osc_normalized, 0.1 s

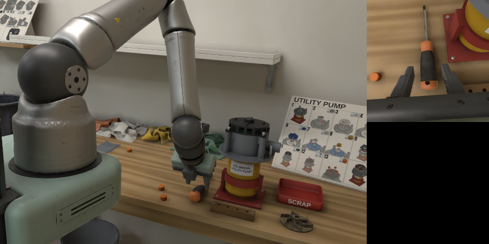R 423 -115 57, 56 10 -82, 17 -98 0, 46. Base. Camera -325 -480 448, 84 48 -25, 51 -86 7

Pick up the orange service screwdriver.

[-0.007, 0.000, -0.035, 0.000, -0.001, -0.016, 0.16, 0.000, 0.000, 0.000]
